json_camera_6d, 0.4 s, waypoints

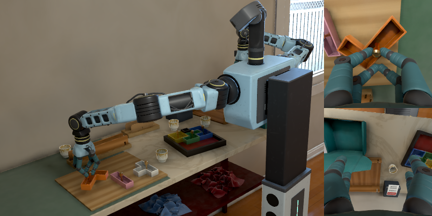R 419 -171 2067, 6 94 34, -72 28 -64, 112, tips 19 -66 131, 19 66 131, -19 66 131, -19 -66 131. L -302 256 1610, 5 94 34, -83 23 -51, 8, tips 19 10 130, 19 -15 130, -19 -4 130, -19 6 130. Base. Camera 872, -6 -94 -34
{"right": {"position": [0.419, -0.171, 2.067], "rotation": [0.692, 0.206, -0.692, -0.719, 0.278, -0.637], "gripper": 0.112, "thumb": [0.019, -0.066, 0.131], "index": [0.019, 0.066, 0.131], "middle": [-0.019, 0.066, 0.131], "ring": [-0.019, -0.066, 0.131]}, "left": {"position": [-0.302, 0.256, 1.610], "rotation": [0.557, 0.258, -0.790, -0.829, 0.233, -0.509], "gripper": 0.008, "thumb": [0.019, 0.010, 0.130], "index": [0.019, -0.015, 0.130], "middle": [-0.019, -0.004, 0.130], "ring": [-0.019, 0.006, 0.130]}, "base": [0.000, 0.000, 0.000]}

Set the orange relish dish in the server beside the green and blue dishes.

{"right": {"position": [0.420, -0.171, 2.067], "rotation": [0.692, 0.208, -0.691, -0.719, 0.277, -0.637], "gripper": 0.112, "thumb": [0.019, -0.066, 0.131], "index": [0.019, 0.066, 0.131], "middle": [-0.019, 0.066, 0.131], "ring": [-0.019, -0.066, 0.131]}, "left": {"position": [-0.305, 0.221, 1.597], "rotation": [0.564, 0.254, -0.786, -0.824, 0.242, -0.513], "gripper": 0.000, "thumb": [0.019, -0.010, 0.120], "index": [0.019, 0.015, 0.115], "middle": [-0.019, 0.024, 0.111], "ring": [-0.019, -0.021, 0.112]}, "base": [0.000, 0.000, 0.000]}
